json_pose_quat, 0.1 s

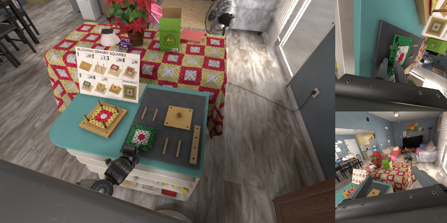R 466 -424 1402, 86 50 -7, 51 -86 6, 110. L 417 267 832, 78 5 -62, 62 4 78, 19. Base. Camera 122 20 1584, 59 17 -79, 27 -96 0
{"right": {"position": [0.466, -0.424, 1.402], "rotation": [0.158, -0.700, -0.213, -0.663], "gripper": 0.110}, "left": {"position": [0.417, 0.267, 0.832], "rotation": [0.298, 0.618, 0.656, 0.315], "gripper": 0.019}, "base": [0.000, 0.000, 0.000]}

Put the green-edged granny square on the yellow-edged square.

{"left": {"position": [0.435, 0.267, 0.832], "rotation": [0.298, 0.618, 0.656, 0.314]}}
